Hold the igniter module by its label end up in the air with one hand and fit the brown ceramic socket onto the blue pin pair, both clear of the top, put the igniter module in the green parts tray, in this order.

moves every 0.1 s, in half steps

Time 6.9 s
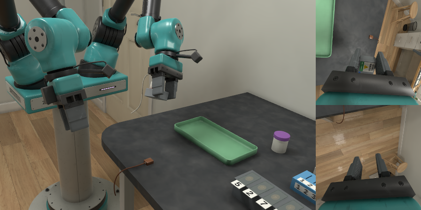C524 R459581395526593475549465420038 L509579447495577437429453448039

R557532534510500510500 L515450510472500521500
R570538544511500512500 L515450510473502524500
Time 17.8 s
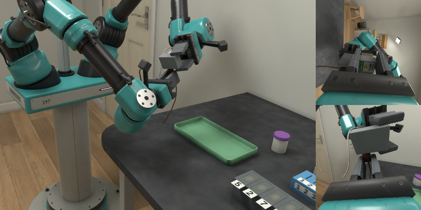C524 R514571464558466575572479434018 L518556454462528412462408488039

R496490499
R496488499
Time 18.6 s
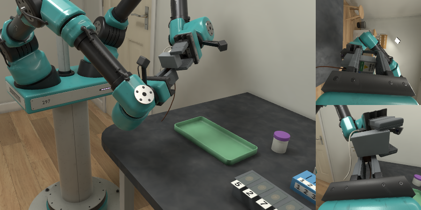C524 R513569464558467575573479434018 L517555454462527412463408488039

hold
R500498500
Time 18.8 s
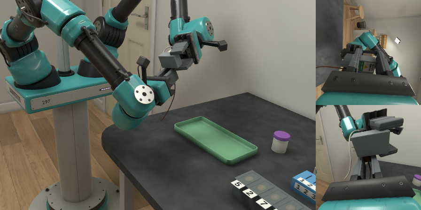C524 R513569464558467575573479434018 L517555454462527412463408488039

R503502500
R503506500
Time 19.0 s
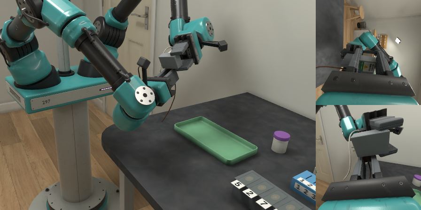C524 R513569464557466575572479434018 L518556454462527412462408488039

R504508501
hold
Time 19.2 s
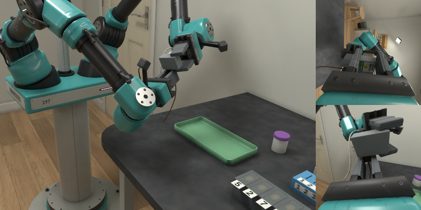C524 R514570464557466575572478434018 L518557454462528412461409488039

R502504501
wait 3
R500500500
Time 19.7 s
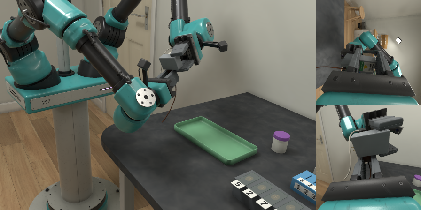C524 R513570464557466574572478434018 L518557454462528412461409488039

R500500500499500502510
R500500500499500502507
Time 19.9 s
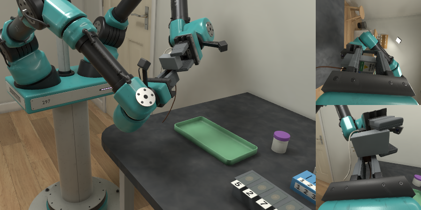C524 R513570464557466575572479434019 L518556454462528412461409488039

R500500500500500500500
hold
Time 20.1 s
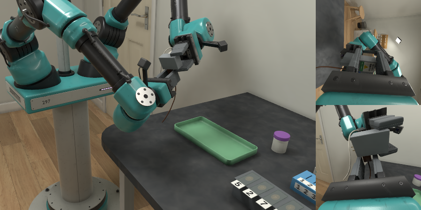C524 R513570464557466575572479435025 L518556454462528412462408488039

R497502497
R482508480
